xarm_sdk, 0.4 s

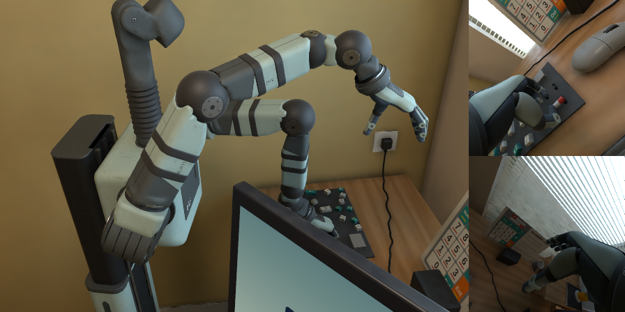R 563 15 564, 0 0 -100, 100 0 0, 81, tips 13 -10 103, 18 89 104, 3 90 105, -11 90 102. L 449 220 35, 2 -1 -100, -96 -26 -1, 11, tips 14 -22 90, 14 -56 91, 5 -36 62, -8 -34 55. Base. Camera 402 -822 1065, -16 81 -56, 99 16 -6
right.set_servo_cartesian([562.5, 14.7, 564.3, -179.9, 0.1, 90.0])
right.set_gripper_position(850)
right.move_thumb(12.5, -10.3, 103.3)
right.move_index(17.8, 89.0, 104.3)
right.move_middle(3.3, 89.6, 105.3)
right.move_ring(-10.6, 89.9, 102.2)
left.set_servo_cartesian([448.8, 219.7, 34.6, -179.3, -0.9, -74.8])
left.set_gripper_position(116)
left.move_thumb(14.2, -22.4, 90.2)
left.move_index(14.4, -56.0, 91.5)
left.move_middle(5.2, -36.0, 62.3)
left.move_ring(-8.3, -33.8, 55.1)
base.move(0.0, 0.0, 0.0)

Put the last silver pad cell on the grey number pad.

right.set_servo_cartesian([562.4, 14.5, 564.4, -179.9, 0.1, 90.0])
left.set_servo_cartesian([449.1, 219.9, 26.4, -179.4, -0.9, -75.5])
left.set_gripper_position(84)
left.move_thumb(14.2, -25.4, 90.2)
left.move_index(14.4, -53.0, 91.4)
left.move_middle(5.2, -36.3, 61.8)
left.move_ring(-8.3, -34.1, 55.0)
base.move(0.0, -0.1, 0.0)
